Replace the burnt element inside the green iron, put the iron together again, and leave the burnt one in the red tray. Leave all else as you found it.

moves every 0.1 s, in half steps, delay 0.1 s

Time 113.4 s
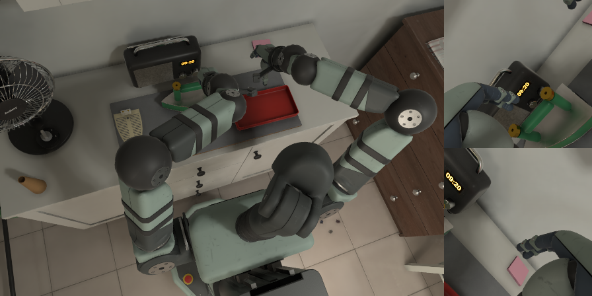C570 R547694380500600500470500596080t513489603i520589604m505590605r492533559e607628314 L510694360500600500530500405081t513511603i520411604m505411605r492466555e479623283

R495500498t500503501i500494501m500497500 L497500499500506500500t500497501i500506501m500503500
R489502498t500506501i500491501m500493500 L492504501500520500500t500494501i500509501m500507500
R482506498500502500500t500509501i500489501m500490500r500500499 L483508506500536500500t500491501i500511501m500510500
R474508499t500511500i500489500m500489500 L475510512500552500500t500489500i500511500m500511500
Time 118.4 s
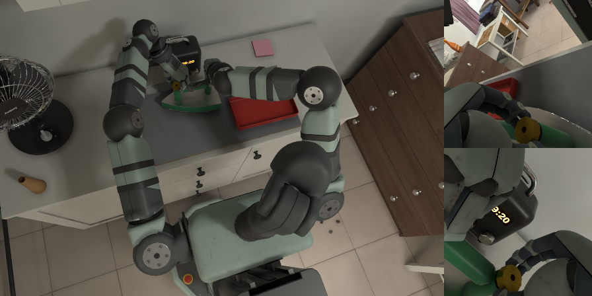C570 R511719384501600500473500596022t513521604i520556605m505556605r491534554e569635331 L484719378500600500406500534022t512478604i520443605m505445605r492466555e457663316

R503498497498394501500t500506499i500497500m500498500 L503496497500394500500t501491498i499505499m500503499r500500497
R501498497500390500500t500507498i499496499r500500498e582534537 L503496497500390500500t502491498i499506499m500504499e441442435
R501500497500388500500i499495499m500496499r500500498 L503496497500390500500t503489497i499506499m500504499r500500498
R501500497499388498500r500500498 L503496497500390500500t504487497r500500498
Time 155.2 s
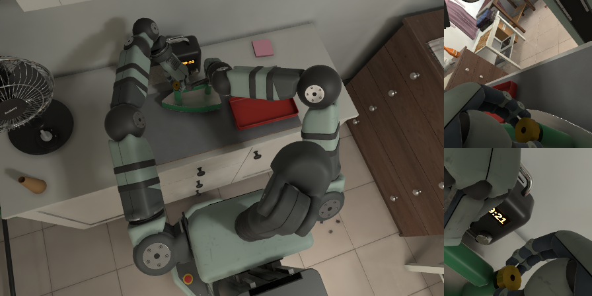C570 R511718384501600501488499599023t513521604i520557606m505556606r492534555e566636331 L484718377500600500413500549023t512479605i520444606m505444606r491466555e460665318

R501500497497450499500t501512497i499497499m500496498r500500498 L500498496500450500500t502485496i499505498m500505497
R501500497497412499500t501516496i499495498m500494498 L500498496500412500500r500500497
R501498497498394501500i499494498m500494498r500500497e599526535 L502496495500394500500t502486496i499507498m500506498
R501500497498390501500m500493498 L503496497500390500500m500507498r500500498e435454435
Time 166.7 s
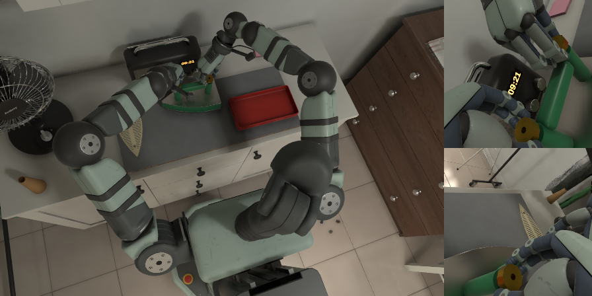C570 R510718384501600500411501454024t512521604i520558605m505557605r492535548e580650345 L483718377500600500463500407024t513479605i520442605m505443605r491465547e442644296

R501500497501606502500t501497500 L500498500500596500500t500503499i500496499m500496499
R502498499503606501500i500501500 L500500500500594500500i500498500
R500498500503606501500i500501500m500502500r500499503 L502500499502594499500i500499500m500498500r500501503
R499498498503606501500r500499505 L500500496502594499500t500501500r500501504
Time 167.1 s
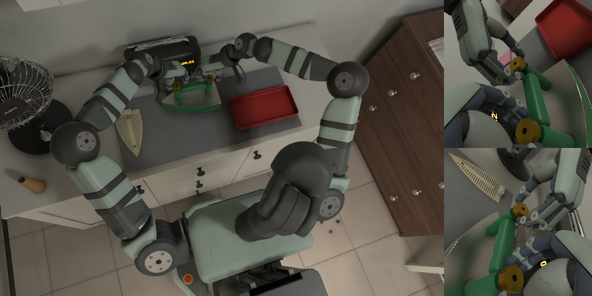C570 R511718384501600500405501530029t513518604i520560605m505559605r492535548e589644340 L484718377500600500412500452030t512482604i520439605m505439604r491465547e444650302

R499496498503608501500 L500500496500594500500r500501506
R499496498503608501500r500500504 L501502497500592500500m501500500r500501505
R499496498503606501500r500500503 L501502497500592500500r500500504
R499498498503600501500 L500500496500588500500
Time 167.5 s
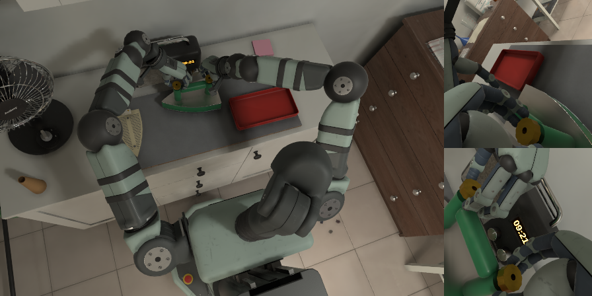C570 R511718384501600500454500589030t513518604i520561605m505561605r492534553e575637334 L484718377501600500402500519031t512483604i520439605m505439605r491466554e455660314

R499498498503564501500 L500498496501556502500
Rr500500501
R503498497500504500500
L502498495
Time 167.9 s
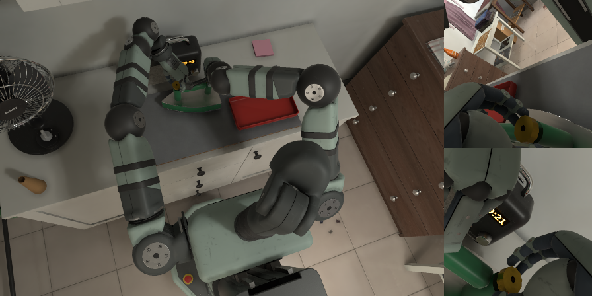C570 R510718384501600501490499599030t513518604i520561605m505561605r492534555e566637331 L484718377500600501414500550031t512483604i520439605m506439605r491466555e461665318

Rt500501500i500499500m500498500 Lt500499500i500501500m500501500
Rt500505500i500496500m500495500 Lt500496500i500504500m500504500
hold
R501500497500498500500i500496500m500495500 L501498497500498500500t500496500i500505500m500504500
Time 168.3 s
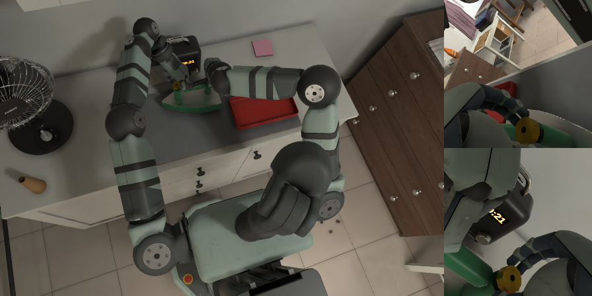C570 R511718384501600501490500599025t513520604i520559605m505558605r492534556e566637331 L484718377500600501413500550027t512481604i520442605m506441605r491466555e461665318

Rt500499500i500496500m500496500 Lt500497500i500505500m500504500
R502498499500496500500t500502499i499499500m500498499 L500498496500496500500t500497500i499500500m500504500
R502498499500492500500t500508498i499498499m500497498r500500498 L500498496500492500500i499502500m500501500
R501496497500488500500t501514496i499496498m500495497 L501496497500488500500t501492498i499504499m500502499r500500499
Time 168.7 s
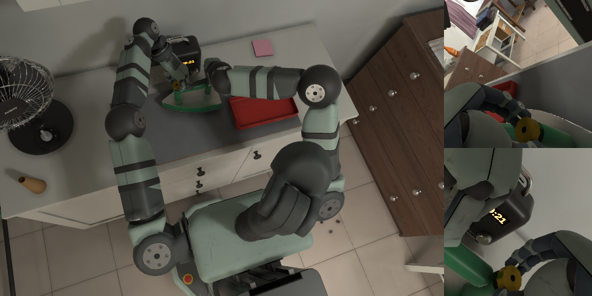C570 R511718384501600500487500599022t513521604i520556605m505555605r492534556e567637332 L484718377500600500412500548022t512479604i520443606m506444605r491466555e460664317

R501492497500480500500t500514497i499495499m500494498r500500497 L501492497500480500500t501491498i499506499r500500498
R502492499500446500500t500513497i499494499e561508520 L501492497500446500500i499505498m499503498
R502494499498410501500r500500498 L501494497500410500500t502490498i499508498m499506498r500500498
R501494497498392501500r500500498 L502494495500392500500t502489497r500500498
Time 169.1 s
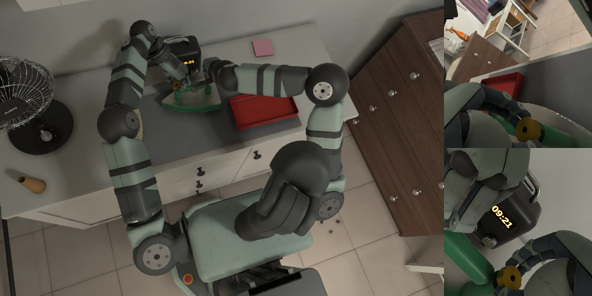C570 R511718384501600500459500591020t514523604i520556605m505555605r492534552e579638335 L484718377500600500402500520021t512477604i520443605m505444605r491466553e452656311

R501496497500388500500r500500498 L500492496500390500500t503487497i499509498r500500498e433460436
R499496498500388500500 L500494496500390500500t503486496m500505498r500500498
R499498498498388501500r500500498 L500496496500390500500r500500498
R499498498497390499500 L499498498500390500500r500500498
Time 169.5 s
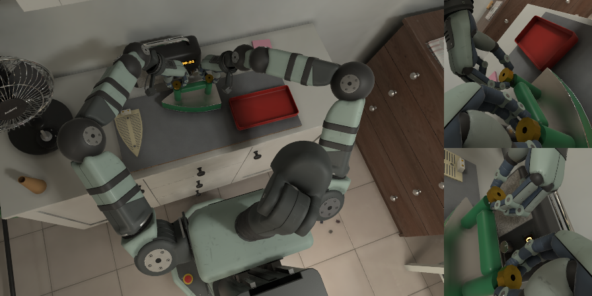C570 R510717384501600501406501533020t513523604i520556605m505555605r492534550e589644340 L484717377500600499418500443020t512477604i520444606m505446604r491466551e441648298

R502498499500396500500 L499498498500396500500r500499498
R501500497500434500500r500501498 L501498497502434499500
R503500497500474500500
Rt500510498i500495499m500495498 Lt502489497i499508498m500504499r500499498
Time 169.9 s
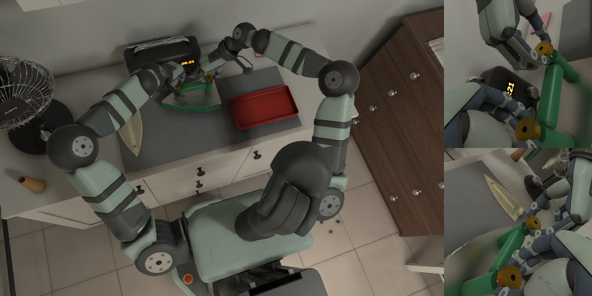C570 R511717384501600501403501475020t513523604i520556605m505555605r492534548e583649344 L483717377501600500464501407020t512477604i520444606m505446604r491465549e443644295

Rt499508498i500496499m500496498r500501499 Lt501491498i499507498m500503500
hold
Rt500508498i499497499
Rr499501500
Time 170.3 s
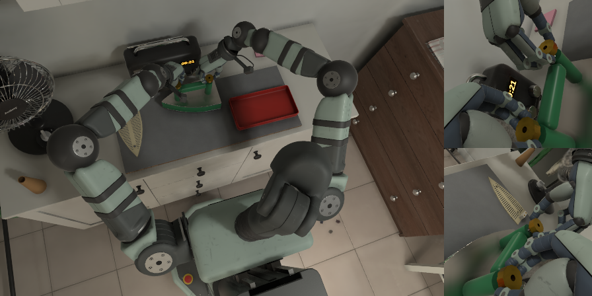C570 R511717384501600501403501474020t512523604i520556605m505556605r492535547e583649344 L483717377501600500464501407020t512478604i521444606m505445605r491464547e443644295

R501496497
hold
hold
hold
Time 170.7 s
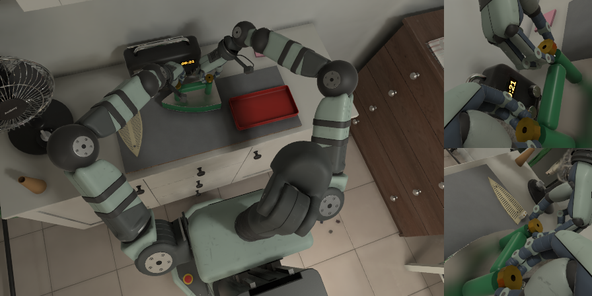C570 R511717384501600501403501474020t512523604i520556605m505556605r491536547e584649344 L483717377500600500464501407020t512478604i521445606m505445605r491464547e443644295

R499484496 L501484497
R496470491 L499470492
R491476469 L489474470
R482492447 L479492444
